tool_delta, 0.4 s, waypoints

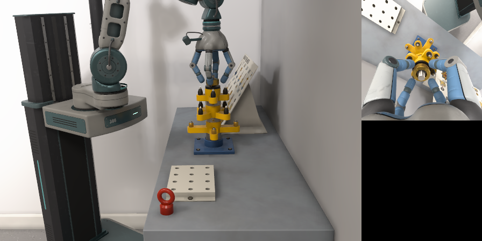R 98 230 1247, 0 100 0, 29 0 96, 54, tips 0 -36 157, 36 0 157, 0 37 158, -36 0 157. Base. Camera 482, -1 29 96, 100 4 0

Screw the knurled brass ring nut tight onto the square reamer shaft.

R500499501499499401501t500499500i500500500m500501500r500500500 B500500500
